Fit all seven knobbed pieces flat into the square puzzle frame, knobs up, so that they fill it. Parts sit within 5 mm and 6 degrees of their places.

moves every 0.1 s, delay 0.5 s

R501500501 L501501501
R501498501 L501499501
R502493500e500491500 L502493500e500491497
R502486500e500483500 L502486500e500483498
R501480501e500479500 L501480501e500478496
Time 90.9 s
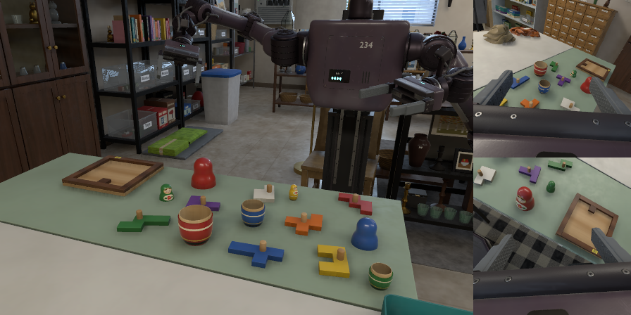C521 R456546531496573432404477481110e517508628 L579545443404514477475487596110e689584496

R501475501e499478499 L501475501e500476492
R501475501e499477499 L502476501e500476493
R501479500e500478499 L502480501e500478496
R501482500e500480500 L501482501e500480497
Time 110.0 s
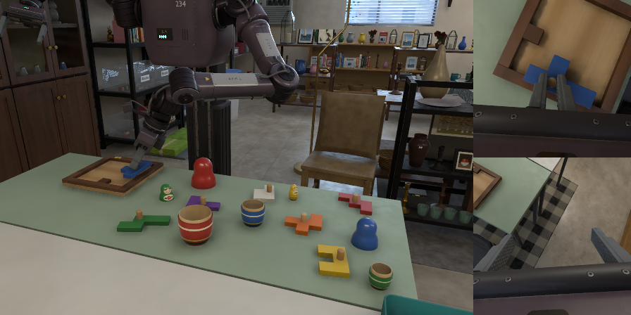C521 R316518570496573432404477481110e377479667 L427601485450587500501500600012e534546506

hold
L502501500
hold
hold
hold
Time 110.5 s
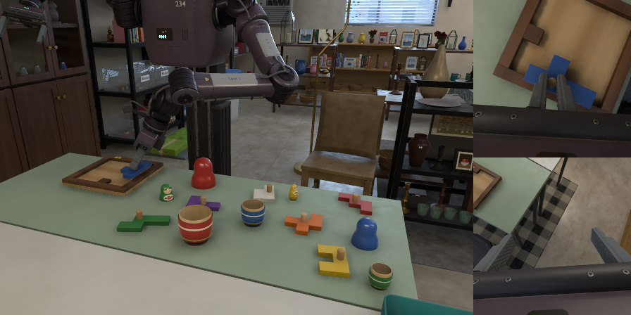C521 R316518570496573432404478481110e377479667 L427601485450587500501500600012e534546506

L498501501
L495501501
L494501501
L495501501
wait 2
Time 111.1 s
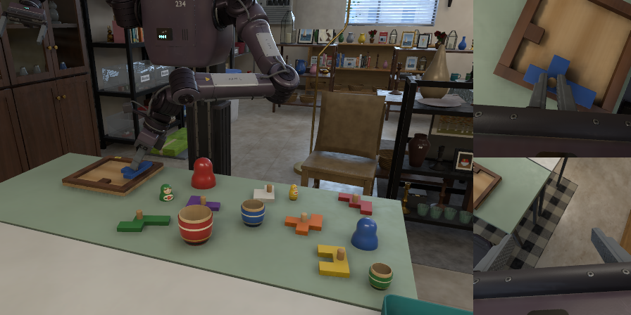C521 R316518570496573432404478481110e377479667 L428601485450587500501500600012e534546506

L501501500
hold
L501501501500501500500
L501501501
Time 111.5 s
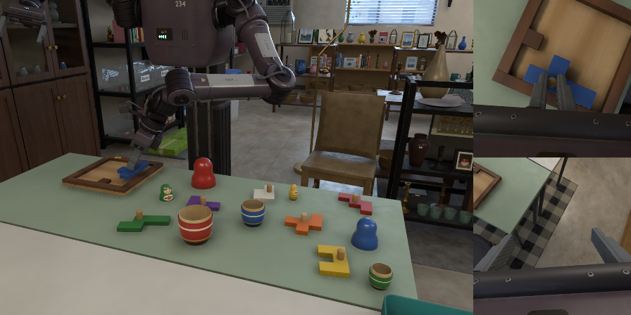C521 R316518570496573432404478481110e377479667 L425601485450587500501500600012e531546506

L501501500
L501503500
L501505500
L502507500
L502508500
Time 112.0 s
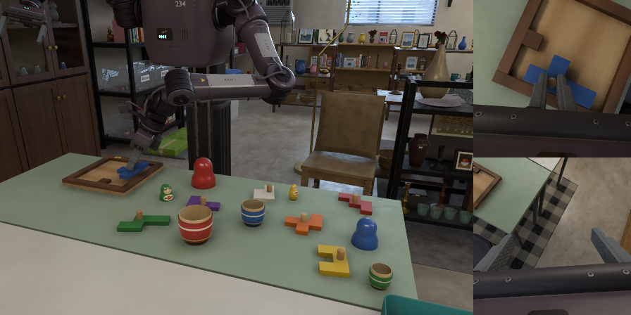C521 R316518570496573432404478481110e377479667 L425602485450587501501500600012e531546506

L502507500
L502505500
L502503500
hold
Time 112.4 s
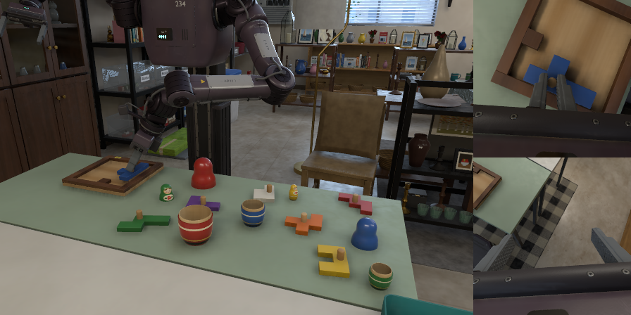C521 R316518570496573432404478481110e377479667 L425603485451587501502500600012e531546506

hold
L502501500500500500514
L502501500500500500512
hold
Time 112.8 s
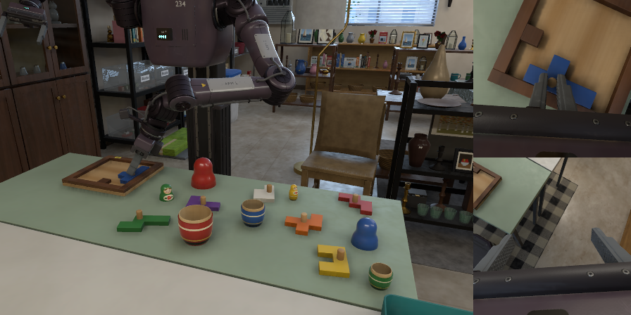C521 R316518570496573432404478481110e377479667 L425605485450587501502500600012e531547506

hold
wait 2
L500501501
hold
hold
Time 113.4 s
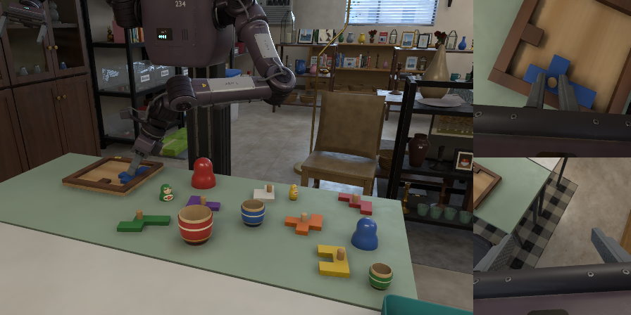C521 R316518570496573432404478481110e377479667 L425605485450587501502500600024e532547506

hold
L502486499
L506472497500498500500
L517473488500492501500
L528482480500486502518
L534490476500483502500
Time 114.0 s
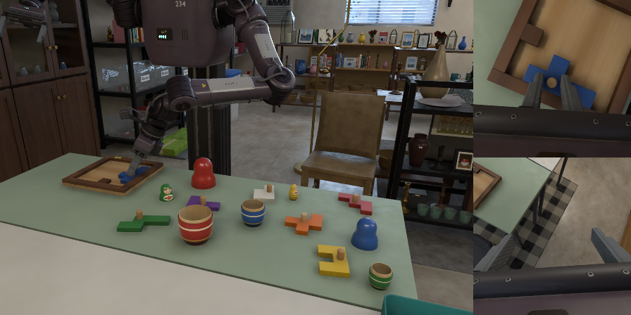C521 R316518570496573432404478481110e377479667 L425606485450587501502500600024e532547506

L536496474500482502500e529492512
L536498473499482502500
L536498473499482502500
L536499473499482502500
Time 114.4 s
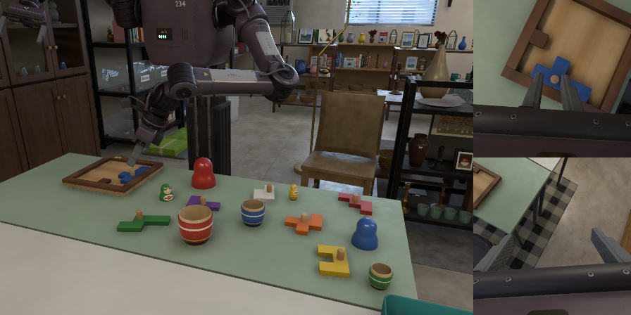C521 R316518570496573432404478481110e377479667 L428597482450587498496500600024e535544505

L537500474499482502500
L537499474499482502500
L537499473498482502500
L537500473498482502500
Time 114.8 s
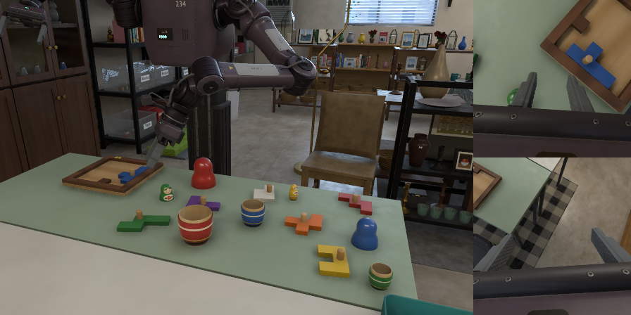C521 R316518570496573432404477481110e377479667 L444593471450585484469500595042e548540510

L538500474498482502500
L538499474498482501500
L537499474498482501500
L537500474498482501500
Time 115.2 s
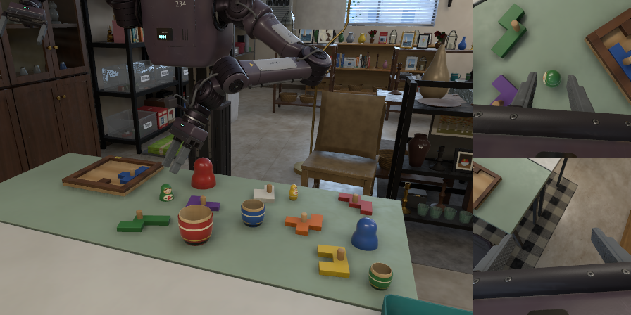C521 R316518570496573432404478481110e377479667 L460592459454583469444500583042e559533515

L538501474498481501500
L539500474498481501500
L538501475498482501500
L538501475498482500500
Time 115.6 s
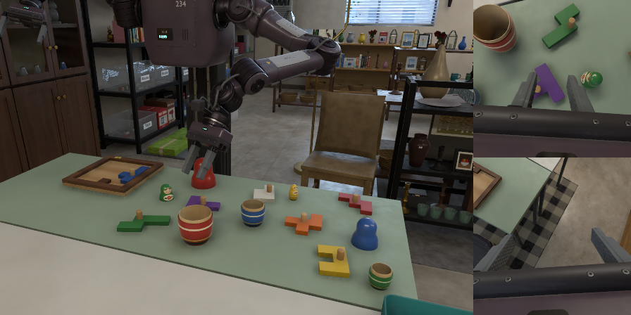C521 R316518570496573432404478481110e377479667 L476592447463581455423500564042e566527519

L538500475498482500500
L538501475497482500500
L538502476497482500500e497506499
L539501476498482500500e495509498
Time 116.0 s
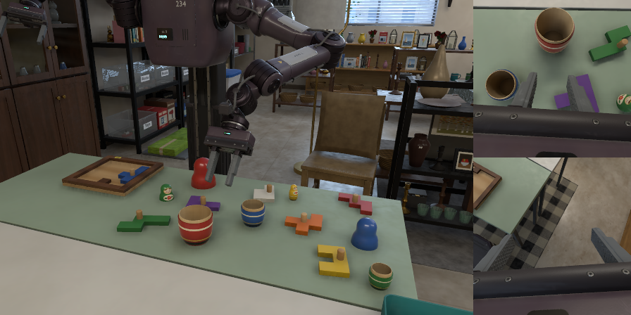C521 R316518570496573432404478481110e377479667 L495592433478579443407500537042e569522521

L539502476498482500500
L538502476497482500500
L538503477498482500500
L539502476498482499500
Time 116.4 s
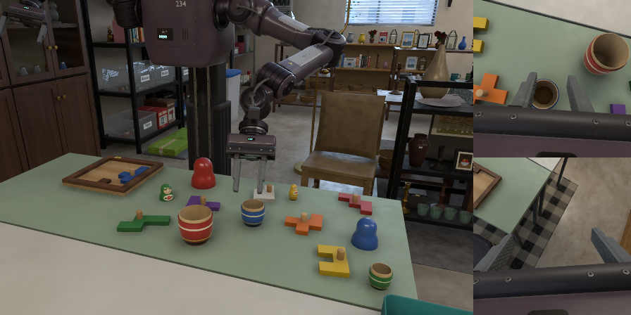C521 R316518570496573432404477481110e377479667 L510592423492577437401500513042e569522520

L538502477498482499500
L537503478498482499500
L535504480498483499500
L527508485498487499500
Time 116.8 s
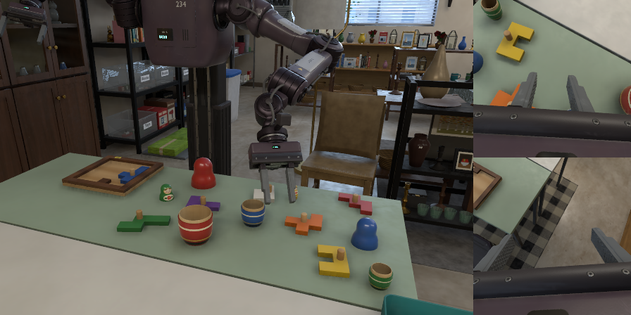C521 R316518570496573432404477481110e377480667 L527592412510575435401500485042e566526519

L518512490498491499500
L509509496
hold
L501500501
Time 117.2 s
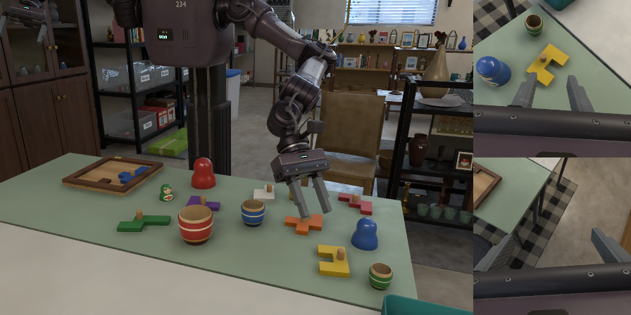C521 R316518570496573432404477481110e377480667 L544593401528574438409500458042e560531514

hold
L500502499
L500508494
L500515489
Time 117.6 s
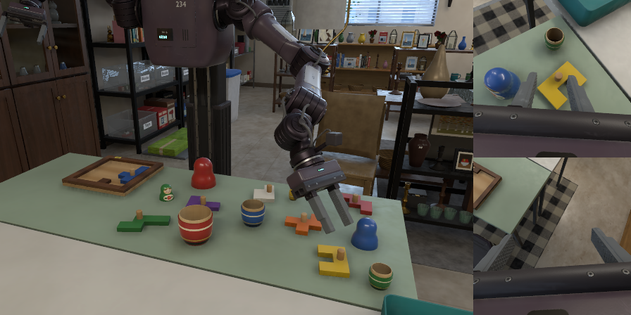C521 R316518570496573432404477481110e377480667 L552597396537572442416500446042e555533510

L500519488500500499500
L500519489
L500516492500500500500
L500512496
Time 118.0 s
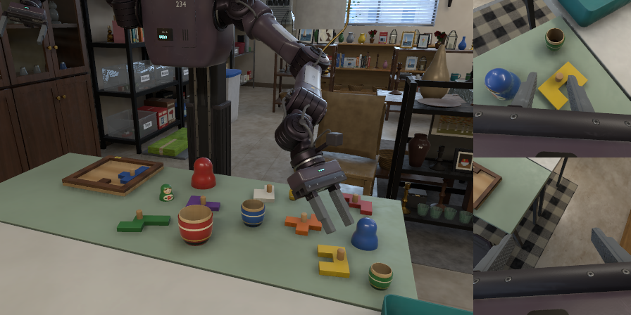C521 R316518570496573432404477481110e377480667 L553597396538572442416500446042e555533510

L501506499
L501502500
hold
L500501501500500500460
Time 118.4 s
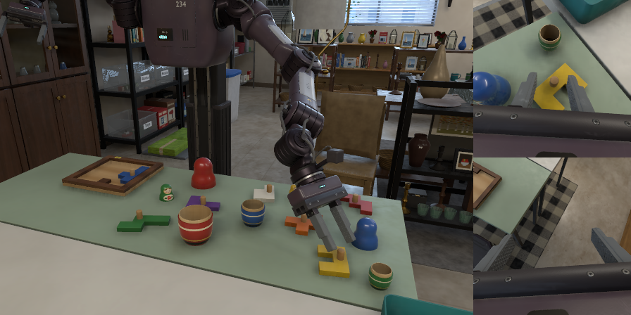C521 R316518570496573432404477481110e377480667 L553605391538572442416501446042e547535505

L500500501500500500460
L500500501500500500460
hold
L500501501500500500470
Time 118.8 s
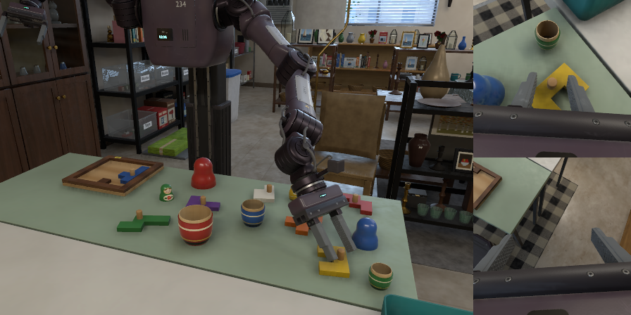C521 R316518570496573432404477481110e377480667 L553608389538572442416500446042e544536504

hold
L500500501
L500496501
L501490500
L501484500
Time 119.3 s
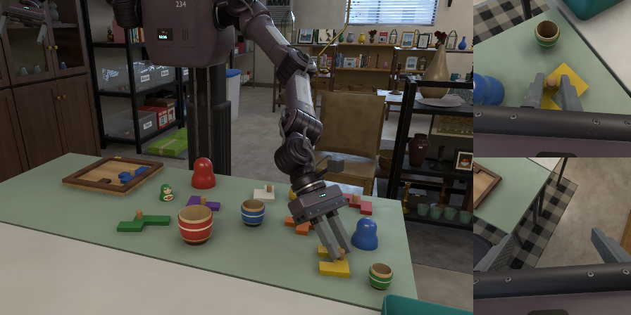C521 R316518570496573432404477481110e377480667 L553608389538572442416501446015e544536504

L501481501
L500483501
L500485500
L500492500
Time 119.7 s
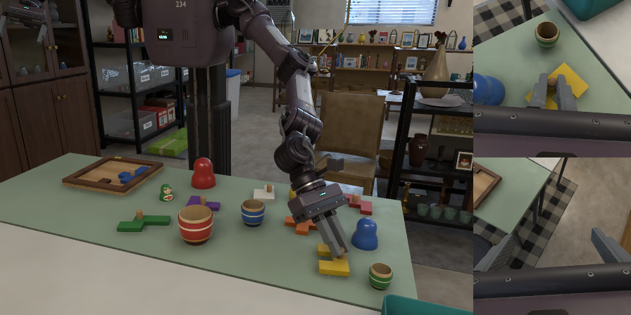C521 R316518570496573432404477481110e377480667 L552606389538572442416501446013e545536504

hold
hold
L500500501
hold
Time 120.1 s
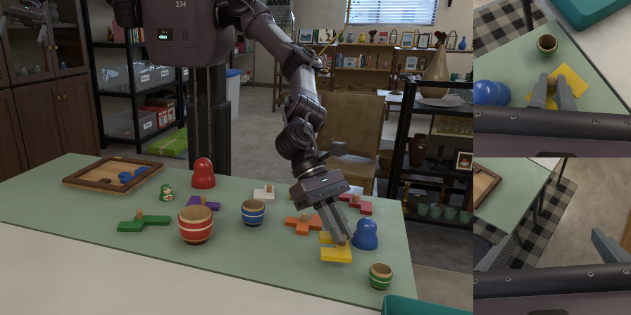C521 R316518570496573432404477481110e377480667 L553599389538572442416501446013e548534505

L500491501
L498477502
L488471508500504500500
L471476517500509500500
L460485523500513500500e515501515
L454494525500515500500
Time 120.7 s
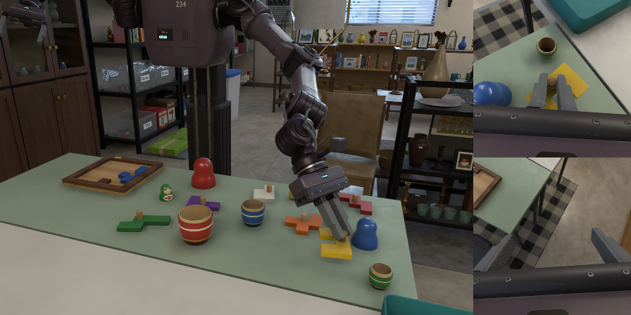C521 R316518570496573432404477481110e377480667 L552597389538572442416501446013e549533505

L453499526500515500500
L452500526501515500500
L452500527501515500500
L452500527500515500500
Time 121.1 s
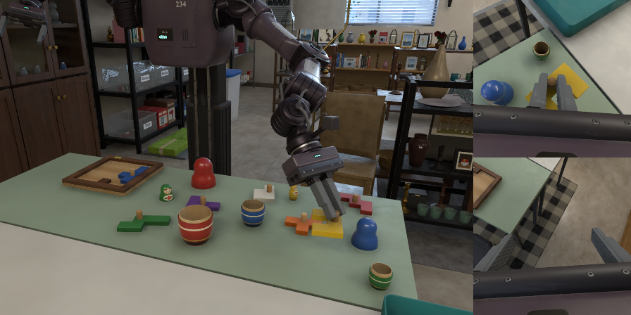C521 R316518570496573432404477481110e377480667 L544586394533572438411500454013e556531510

L453500527500515501500
L453499527500515501500
L453501527500515500500
L453500527500515500500
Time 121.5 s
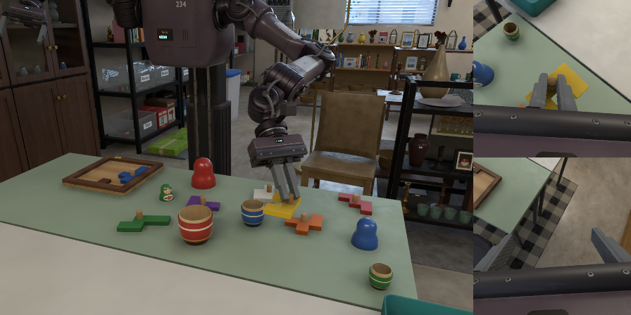C521 R316518570496573432404477481110e377480667 L526584404520572433404501472013e560531514

L453500527500515500500
L453500527500515500500
L453500527500516501500e491510499
L453501528500516501500
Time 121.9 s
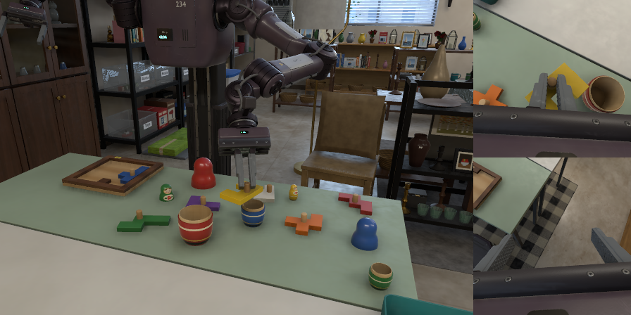C521 R316518570496573432404477481110e377480667 L504584416504572430400501495013e562530516

L454501528500515500500
L454500528500515500500
L454501528500515500500
L454501528500515501500
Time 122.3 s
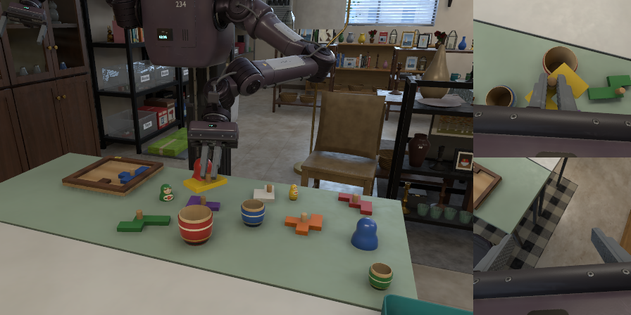C521 R316518570496573432404477481110e377480667 L483583427488572431402501518013e560532516

L454502528500515501500
L455502528500515500500
L454503529500515500500
L455503529501515500500
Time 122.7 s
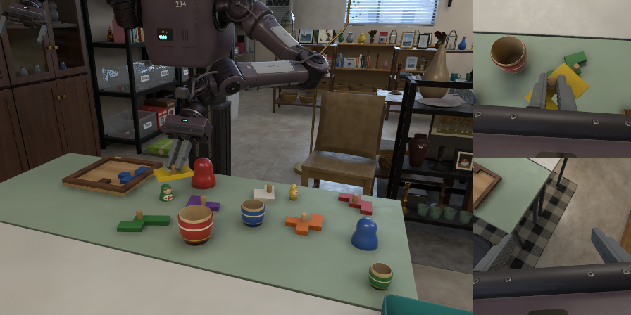C521 R316518570496573432404477481110e377480667 L462583440472572436409501541013e555537515

L455503529501515501500e472513495
L455503529500515501500
L455503529500515500500
L455503529500515500500
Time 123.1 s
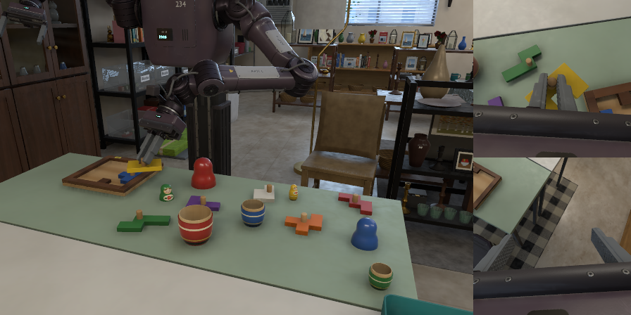C521 R316518570496573432404478481110e377480667 L441583452458572444420501560013e547543512

L456505528500514501500
L458509528500514501500
L467517523500512500500
L480527515500507500500e485506503
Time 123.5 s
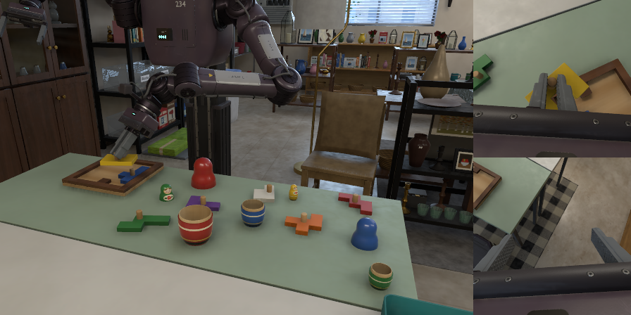C521 R316518570496573432404478481110e377480667 L420585465447572456436500577013e535548509

L492530507500503501500e494506506
L499526503500501501500
L502517501
hold
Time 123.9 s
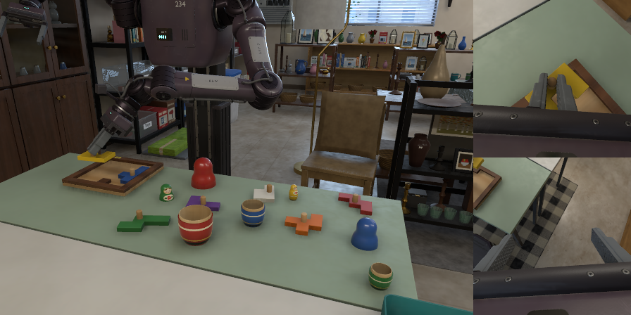C521 R316518570496573432404478481110e377480667 L400587477438572468455501589013e521551506

hold
hold
hold
L501503500
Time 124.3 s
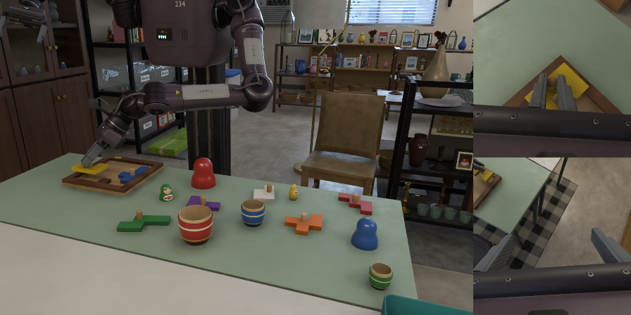C521 R316518570496573432404478481110e377480667 L394598481436572473462501592013e517553508

L501506501
L501505501
L501503501
L501503501
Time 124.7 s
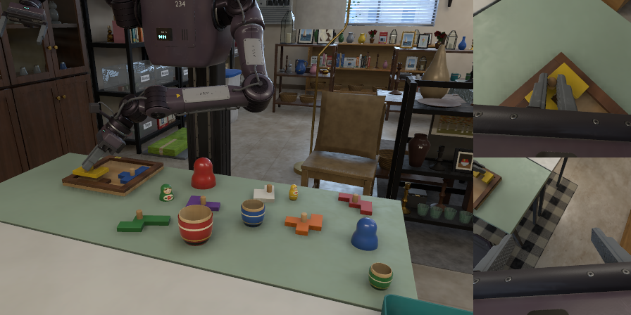C521 R316518570496573432404478481110e377480667 L394600481436572473462500592013e517553508

L501504501
hold
hold
hold
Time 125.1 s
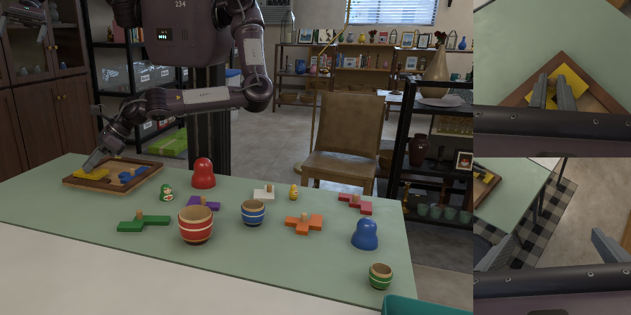C521 R316518570496573432404478481110e377480667 L394602481436572473461500592013e517553508

L501503499
L501505499
L501505499
L501504499
L501503500
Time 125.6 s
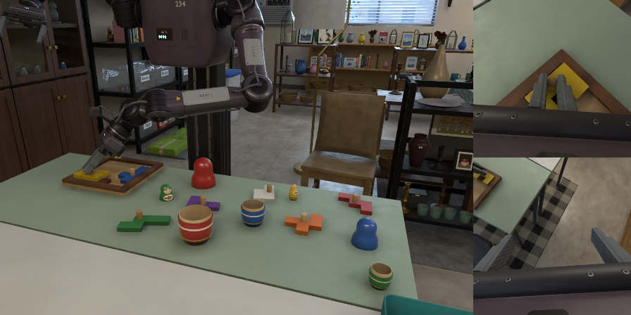C521 R316518570496573432404478481110e377480667 L394603482436572473461500592013e517553509

hold
hold
L501502500500499500514
L501502500500499500511
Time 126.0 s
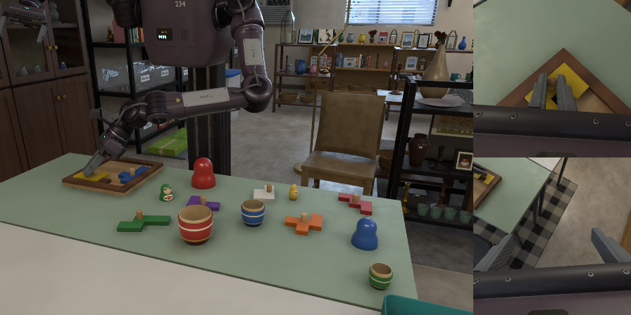C521 R316518570496573432404478481110e377480667 L394604481436572473461500592013e517553509

L501502501500500500500
hold
hold
L501501500
hold
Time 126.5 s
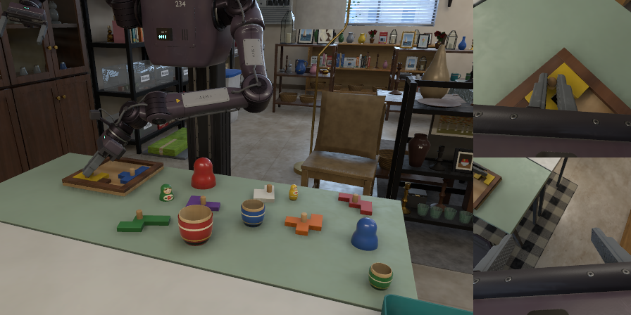C521 R316518570496573432404478481110e377480667 L394605481436572472461500592013e517553509

hold
L503485500500499500500
L507471499500498500500
L521473495500492500500
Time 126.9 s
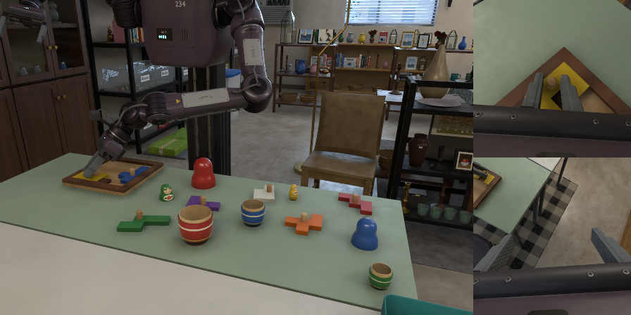C521 R316518570496573432404478481110e377480667 L394605481436572473461500592024e517553509

L537482492500485500518e525500506
L544490491500482500500e530500510
L547497490500481499500
L547500490501481499500
L547500491501481500500
